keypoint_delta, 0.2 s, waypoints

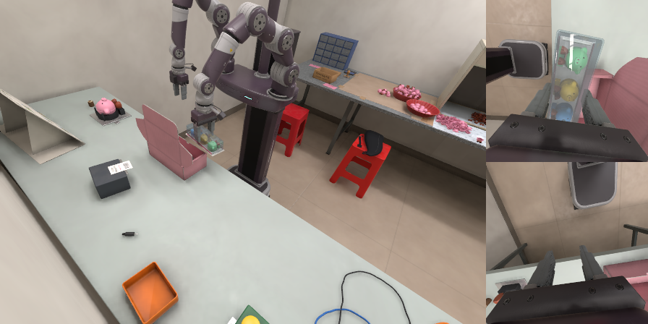R -277 570 1160, 0 100 0, 78 0 -62, 48. L -101 563 795, 0 100 0, -72 0 -70, 58. Base. Camera 739, 8 66 75, 99 -12 0

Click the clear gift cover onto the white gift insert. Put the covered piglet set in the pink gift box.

R501500500499500499500499499 L501500500507499506492500493 B495460499
